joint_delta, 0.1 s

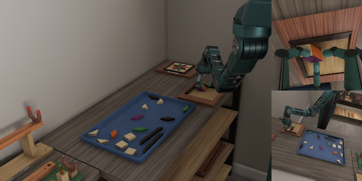R joints 53 36 77 9 -76 165, 420 -431 31, -3 1 -100, -79 62 3, 37, tips 0 -27 136, 23 13 136, -23 13 136. Torso joints 664. Base. Camera -191 1090 791, 53 -73 -43, -82 -57 -5

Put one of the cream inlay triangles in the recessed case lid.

R500508516499476504501t500500501i500501500m499500500 B500500500
